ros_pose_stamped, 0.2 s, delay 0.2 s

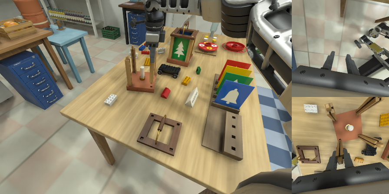R 606 -238 976, 0 0 -100, 88 -47 0, 20. L 370 351 1002, 0 0 -100, -78 -63 0, 36. Base. Head -20 45. Camera 117 -28 1262, 67 -24 -71, -34 -94 0
right_pose: {position: {x: 0.6062, y: -0.2384, z: 0.9757}, orientation: {x: 0.859, y: 0.513, z: 0.000, w: 0.002}}
right_gripper: {position: 0.0195}
left_pose: {position: {x: 0.3696, y: 0.3510, z: 1.0024}, orientation: {x: 0.903, y: -0.430, z: 0.003, w: 0.001}}
left_gripper: {position: 0.0356}
base: {forward: 0.0000, left: 0.0000, turn_left: 0.000}
head: {pan: -0.350, tilt: 0.784}

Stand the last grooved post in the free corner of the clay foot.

right_pose: {position: {x: 0.6058, y: -0.2370, z: 0.9600}, orientation: {x: 0.858, y: 0.513, z: 0.000, w: 0.002}}
right_gripper: {position: 0.0096}
left_pose: {position: {x: 0.3695, y: 0.3509, z: 1.0023}, orientation: {x: 0.903, y: -0.430, z: 0.003, w: 0.001}}
base: {forward: 0.0001, left: 0.0000, turn_left: 0.000}
